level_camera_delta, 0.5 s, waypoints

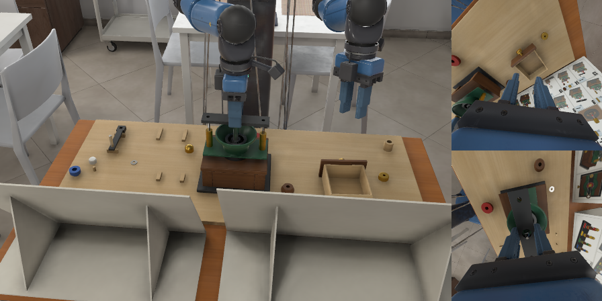R 21 600 869, 0 100 0, -11 0 -99, 32. L 285 578 865, 0 98 -20, 63 -16 -76, 33. Base. Camera 787, 0 63 78, 100 0 0

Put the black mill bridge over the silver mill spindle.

R501507499501499503470 L500500500 B500500500
